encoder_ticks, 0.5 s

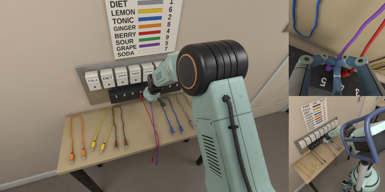R joints 0 32 97 0 18 -87, 610 -5 911, 42 0 -91, 5 100 2, 0, tips 0 -11 132, 1 1 132, -7 5 132. Torso joints 262. Base. Camera 50 187 1515, 69 -20 -69, -28 -96 0
2053,2412,3147,2048,2253,1055,0,0,-11,132,1,1,132,-7,5,132,262,0,0,2048

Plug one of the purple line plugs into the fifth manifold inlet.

2056,2422,3127,2063,2256,1041,18,0,8,116,-23,-14,104,14,-9,108,262,0,0,2048
